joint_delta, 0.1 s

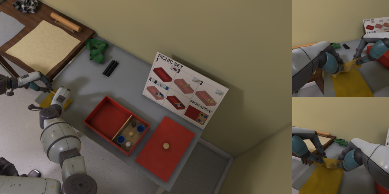R joints 68 58 -98 121 -7 -40 115, 575 -104 107, 21 47 -86, 97 1 24, 0, tips 22 48 154, 30 64 155, 7 60 153. L joints 59 45 -88 120 -3 -52 106, 568 -14 111, 20 -47 -86, -97 1 -23, 0, tips 21 -47 154, 32 -63 155, 5 -59 154. Torso joints 554. Base. Camera 328 -809 1287, 38 23 -90, 55 -84 1

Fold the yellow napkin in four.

R387505537509271462588501t504532486i498477489m500493496 L413503503511298488552500t504466486i496522490m501508495 B500500500
